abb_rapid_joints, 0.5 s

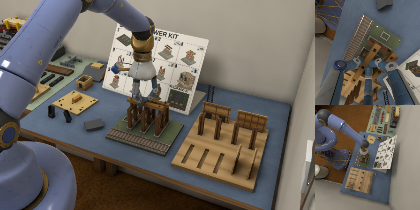R joints -1 53 -7 75 4 58 -6, 601 -36 118, -11 -3 -99, 99 1 -11, 10, tips 0 -17 147, 7 8 144, -8 8 144. Torso joints 573. Base. Camera -233 -472 733, 76 34 -56, 42 -91 1
MoveAbsJ [-1.4,53.5,-7.0,75.0,4.3,57.9,-6.2], vmax, fine, tool0;
g_MoveTo 10.1;
Set_thumb [0.0,-17.3,146.8];
Set_index [7.2,8.1,144.1];
Set_middle [-7.7,8.1,143.8];
Set_torso [572.8];
Set_base [0.0,0.0,0.0];

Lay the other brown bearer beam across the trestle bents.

MoveAbsJ [-1.3,54.5,-6.9,75.0,4.3,56.8,-6.2], vmax, fine, tool0;
g_MoveTo 0.0;
Set_thumb [0.0,-7.9,142.7];
Set_index [4.4,2.9,141.6];
Set_middle [-4.8,3.0,141.3];
Set_base [0.0,-0.1,0.0];
